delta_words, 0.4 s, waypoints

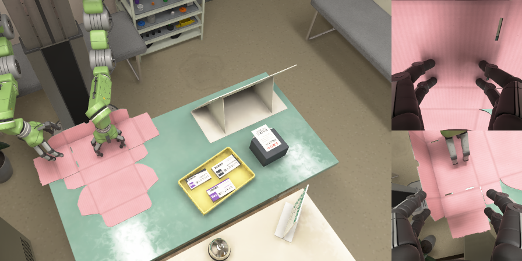R -519 1276 733, 42 89 18, 25 7 -97, 103, tips 19 -60 147, 18 59 147, -18 60 147, -18 -59 147. L -333 1398 787, 0 100 -2, 89 1 46, 74, tips 18 45 147, 18 -45 147, -18 -45 147, -18 45 146. Base. Camera 2266, 2 85 53, 100 -3 0

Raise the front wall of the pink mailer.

R left 14 up 14 near 71 tipaway 20 cw 18 tipright 6 open 1t500499500i500500500m500500500r500499499 L left 1 up 7 away 3 tipaway 1 ccw 5 open 2t499499500i500499501m500500500r500500501 B500500500
